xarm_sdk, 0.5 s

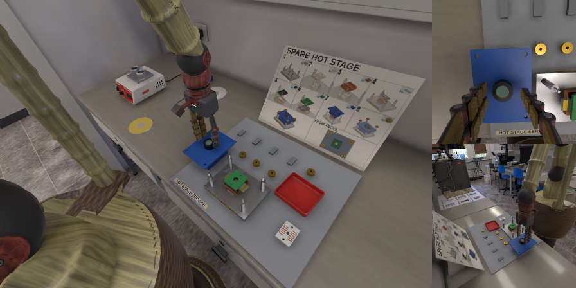R 131 464 113, 0 0 -100, 87 -50 0, 58. Base. Camera 335 0 615, -25 64 -73, 96 25 -10
arm.set_servo_cartesian([131.3, 464.3, 112.7, 180.0, 0.0, 60.2])
arm.set_gripper_position(373)
base.move(0.0, 0.0, 0.0)

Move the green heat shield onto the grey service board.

arm.set_servo_cartesian([180.3, 413.5, 132.5, 179.9, 0.2, 60.2])
base.move(0.1, -0.1, 0.0)
